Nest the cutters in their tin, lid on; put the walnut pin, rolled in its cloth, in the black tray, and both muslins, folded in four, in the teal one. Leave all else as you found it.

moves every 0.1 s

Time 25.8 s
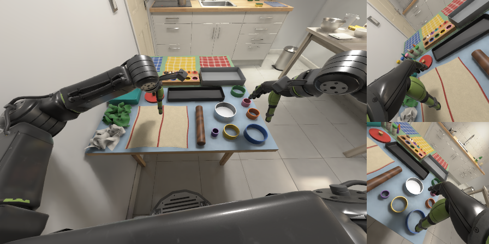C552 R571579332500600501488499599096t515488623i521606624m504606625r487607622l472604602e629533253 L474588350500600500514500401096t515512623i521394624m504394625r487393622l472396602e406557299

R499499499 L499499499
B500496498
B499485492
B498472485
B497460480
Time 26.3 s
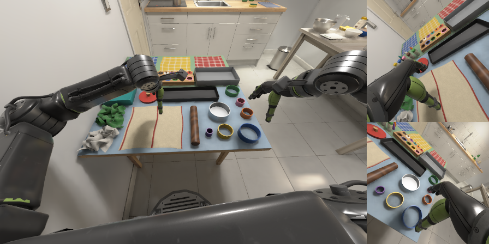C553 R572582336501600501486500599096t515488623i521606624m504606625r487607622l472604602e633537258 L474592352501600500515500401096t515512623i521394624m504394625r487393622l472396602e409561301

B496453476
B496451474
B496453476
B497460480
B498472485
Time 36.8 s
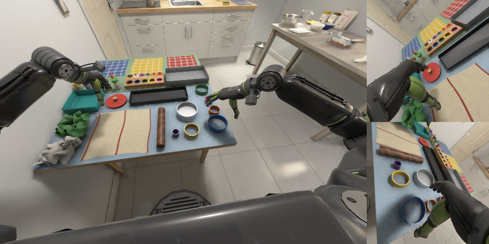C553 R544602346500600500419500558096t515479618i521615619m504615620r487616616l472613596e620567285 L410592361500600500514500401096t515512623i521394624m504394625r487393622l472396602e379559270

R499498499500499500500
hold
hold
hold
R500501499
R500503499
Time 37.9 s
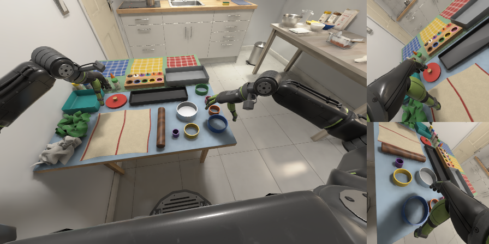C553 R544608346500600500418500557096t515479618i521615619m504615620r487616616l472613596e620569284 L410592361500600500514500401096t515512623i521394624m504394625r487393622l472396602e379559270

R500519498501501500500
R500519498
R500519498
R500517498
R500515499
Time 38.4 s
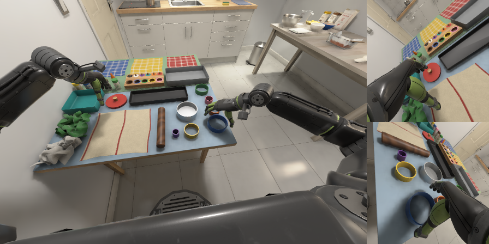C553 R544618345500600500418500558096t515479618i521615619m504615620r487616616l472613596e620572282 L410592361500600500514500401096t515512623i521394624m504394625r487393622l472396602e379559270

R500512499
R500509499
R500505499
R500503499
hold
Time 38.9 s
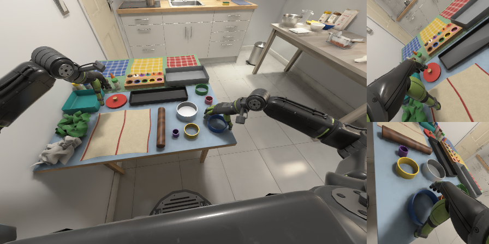C553 R544623345500600500418500557096t515479618i521615619m504615620r487616616l472613596e620573282 L410592361500600500514500401096t515512623i521394624m504394625r487393622l472396602e379559270

hold
hold
Rt500510506i500487506m500487505r500488506l500490507
Rt500511506
Rt500512505i500487505m500488504r500489504l500490507
Rt500511502i500491501m500493501r500493501l500496502
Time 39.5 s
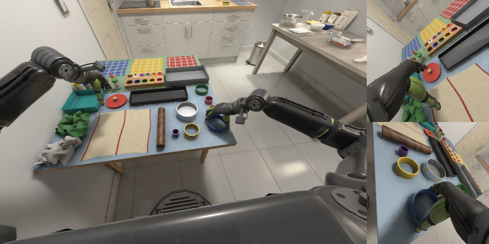C553 R544623345500600500418500557096t515488623i521603625m504603625r487605622l472603603e620573282 L410592361500600500514500401096t515512623i521394624m504394625r487393622l472396602e379559270

Rt500499500i500498501m500495500r500495500l500497502
Ri500498501m500501500r500493500l501495502
Rt500503501i500496501m500499500
Rt500513503i500492501m500498500
Rt500517503i500492501m500496500
Rt500514503
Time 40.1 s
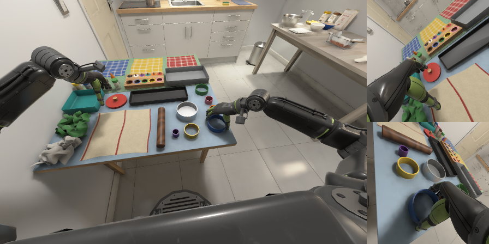C553 R544623345500600500418500557096t515489623i521600625m504600625r488596622l473596606e620573282 L410592361500600500514500401096t515512623i521394624m504394625r487393622l472396602e379559270

Rt500516503i499487501m500492500r500495500l500497502
Rm500491500
Rr500498500
Rt500517504i500490502m500494501r500498500
hold
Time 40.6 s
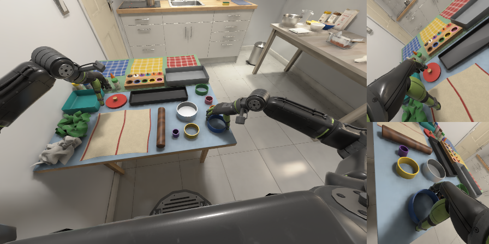C553 R544623345500600500418500557094t515489623i521598625m504599625r487594621l473593608e620573282 L410592361500600500514500401096t515512623i521394624m504394625r487393622l472396602e379559270

hold
hold
hold
R500498499
R500495499
R500490500
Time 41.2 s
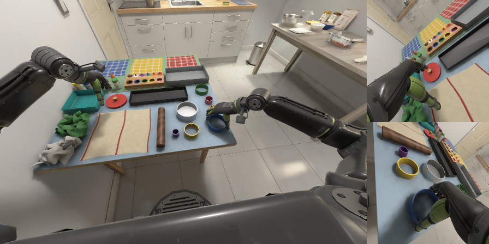C553 R544622345500600500418500557095t515489623i521599625m504599625r487594621l473593608e620573282 L410592361500600500515500401096t515512623i521394624m504394625r487393622l472396602e379559270

R500485499
R500481499
R500478500
R497477501
R493478503
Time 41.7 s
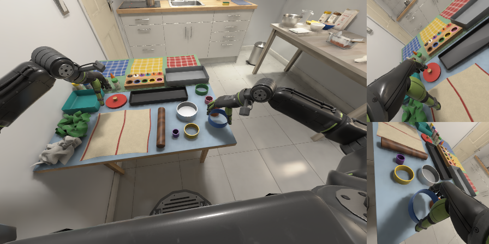C553 R543611346500600501418500558095t515489623i521599625m504599625r487594621l473593608e620570283 L410592361500600500514500401096t515512623i521394624m504394625r487393622l472396602e379559270

R486484507
R481491510500501500500
R476496512500502500500
R475498513500502500500
R474499513500502500500
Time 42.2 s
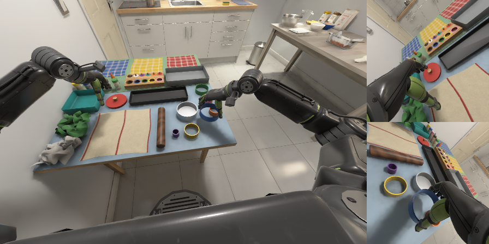C553 R531608352500600500420500560095t515489623i521599625m504599625r487594621l473593608e612574293 L410592361500600500514500401096t515512623i521394624m504394625r487393622l472396602e379559270

R474499514e478503522
R474499514501501500500
R474498514501502500500
R474499513
R474499513500502500500
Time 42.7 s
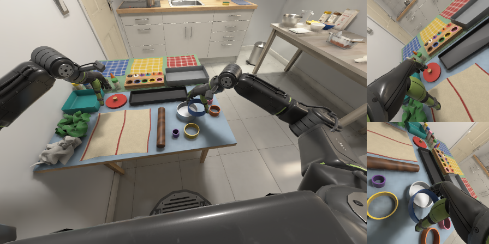C552 R519607361500600500422500562095t515489623i521599625m504599625r487594621l473593608e601575304 L412591361500600500514500401096t515512623i521394624m504394625r487393622l472396602e380558271

R474499514
R475498514501501500500
R478499512501501500500
R482500509501502500500
R489504505
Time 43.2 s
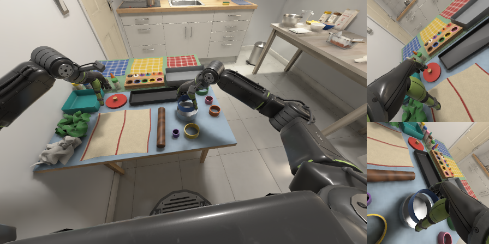C552 R507607367500600500424500565095t515489623i521599625m504600625r487594621l473593608e588576311 L412591361500600500514500401096t515512623i521394624m504394625r487393622l472396602e380558271

R495507502
R499507500
R501505499
hold
R501500499t499518504i499489501m501493500
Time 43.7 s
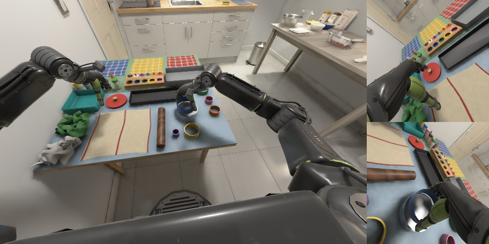C552 R506611368500600501424500565095t515489623i521599625m504599625r487594621l473593608e587577311 L412591361500600500514500401096t515512623i521394624m504394625r487393622l472396602e380558271

hold
hold
hold
R501499499
R502500498
R504501498
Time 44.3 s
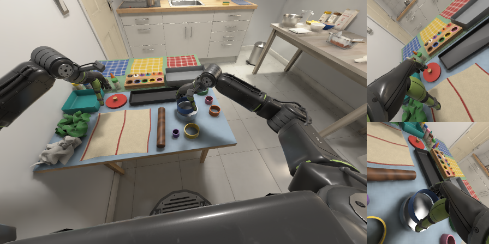C552 R506611368500600501424500565096t515488623i521599625m504599625r487594621l473593608e587577311 L412591361500600500514500401096t515512623i521394624m504394625r487393622l472396602e380558271

R504501498
R503502498
R503503498
R503504498
R501505499
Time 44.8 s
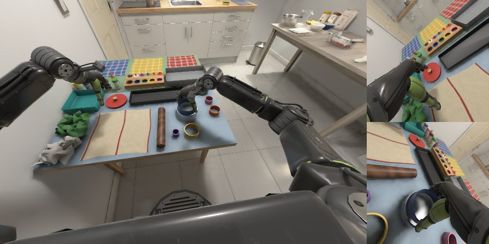C552 R507613367500600501424499564096t515488623i521599625m504599625r487594621l473593608e589578310 L412591361500600500514500401096t515512623i521394624m504394625r487393622l472396602e380558271

R501506499
R501498499
hold
hold
hold
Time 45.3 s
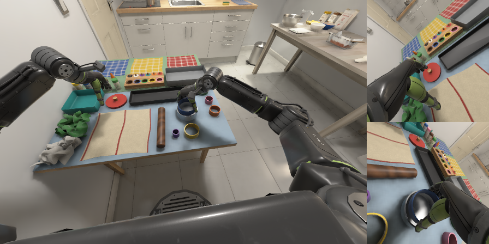C552 R508613367500600501424500565096t515488623i521599625m504599625r487594621l473593608e588578310 L412591361500600500514500401096t515512623i521394624m504394625r487393622l472396602e380558271

hold
hold
hold
R501500500
R501501499
R501503499
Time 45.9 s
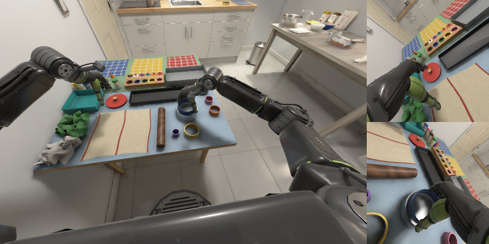C552 R508614367500600501424500565096t515488623i521599625m504599625r487594621l473593608e589578310 L412591361500600500514500401096t515512623i521394624m504394625r487393622l472396602e380558271

R501505499499500500500
R501505500
R500503499
R500502499
hold
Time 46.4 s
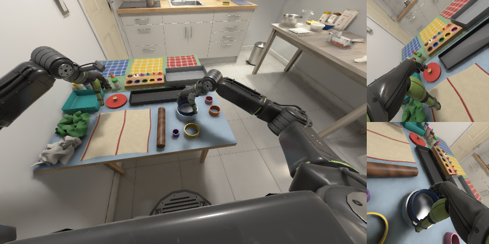C552 R507616367500600500424500565096t515488623i521599625m504599625r487594621l473593608e588579310 L412591361500600500514500401096t515512623i521394624m504394625r487393622l472396602e380558271

R501502499
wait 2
R501500499t500511503i499494501m500496500r501499500
R501498499t500502500i500499500m500499500r500499500
Rt500498499i500502500m500502500r500502500l500502499
Rt500496499i500504500m500504500r500504500l500504499
Rt500494498i500505500m500509500r500510500l500508496
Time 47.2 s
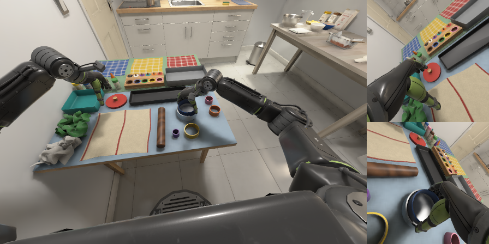C552 R508615367500600500424500565096t515487622i521600624m504601625r487595621l473594607e588579310 L412591361500600500514500401096t515512623i521394624m504394625r487393622l472396602e380558271

Rt500498499i500507499r500509500l500509496
Rt500502501i500504499m500504500r500508500l500506497
Rr500505500l499506497
Rt500503501m500499500l499504498
hold
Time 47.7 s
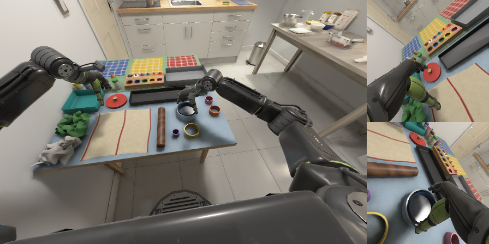C552 R508615367500600500424500565096t515485622i521607623m504608625r487608621l472604603e588579310 L412591361500600500514500401096t515512623i521394624m504394625r487393622l472396602e380558271

Rt501500500i500501500m500500499r500501499l500502499
R500496499
R500492499
R501488499
R501485500
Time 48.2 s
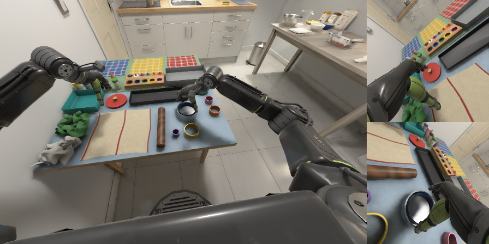C552 R508613367500600500424500564096t515486622i521608623m504608624r487609620l472606601e588578310 L412591361500600500514500401096t515512623i521394624m504394625r487393622l472396602e380558271

R502481501
R503479503
R506482510500504501500
R510487518500509500500
R513493525500512500500
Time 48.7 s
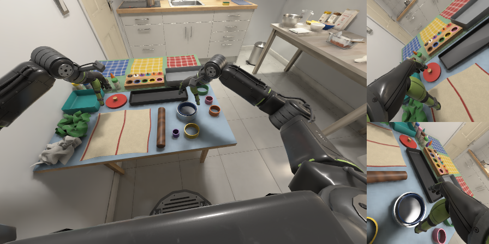C552 R511603373500600500430500571096t515486622i521608623m504608624r487609620l472606601e587574312 L412591361500600500514500401096t515512623i521394624m504394625r487393622l472396602e380558271

R515497529500513500500
R516499530500514500500
R516499530501514500500
R516499530501513500500
R516499530501513500500
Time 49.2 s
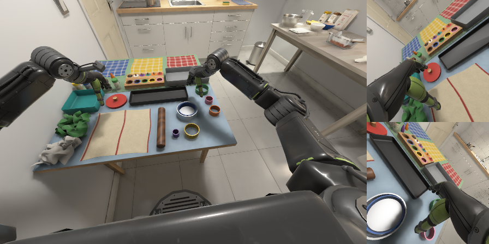C552 R519603390499600499450500587096t515486622i521608623m504608624r487609620l472606601e583572315 L412591361500600500514500401096t515512623i521394624m504394625r487393622l472396602e380558271

R516499529501514499500
R516499530500514499500
R516499530500514500500
R516499530501514500500
R516499530501513500500
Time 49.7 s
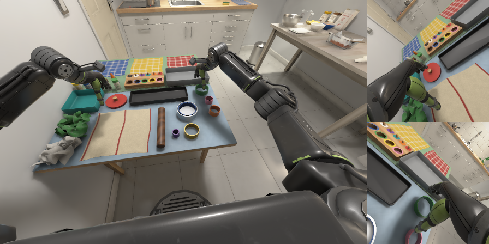C552 R527603405500600499472501596096t515486622i521608623m504608624r487609620l472606601e574568319 L412591361500600500514500401096t515512623i521394624m504394625r487393622l472396602e380558271

R515500529501513500500
R512503522501510499500
R507508514501506499500
R504512508501503500500
R501513503
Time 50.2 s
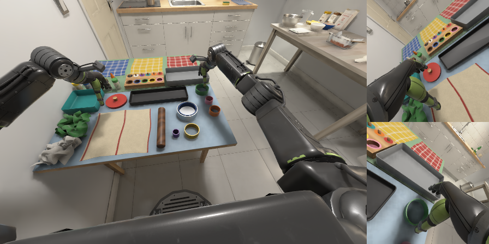C552 R532608417500600499488501599096t515486622i521608623m504608624r487609620l472606601e563564321 L412591361500600500514500401096t515512623i521394624m504394625r487393622l472396602e380558270

R500511501
R500507500
hold
hold
R501499498
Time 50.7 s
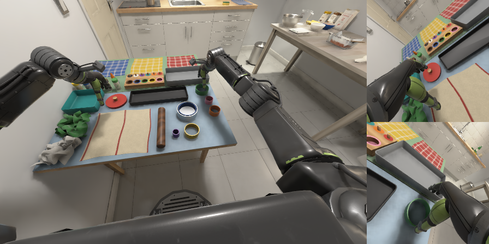C552 R532611417500600500488500599096t515486622i521608623m504608624r487609620l472606601e561565321 L412591361500600500514500401096t515512623i521394624m504394625r487393622l472396602e380558270

hold
Rt500504501i500496501m500497501r501496501l500497502
R502501497t500505501m501500500
R502504495t500503501m500497501l500498501
R503509493t499502501m500501500
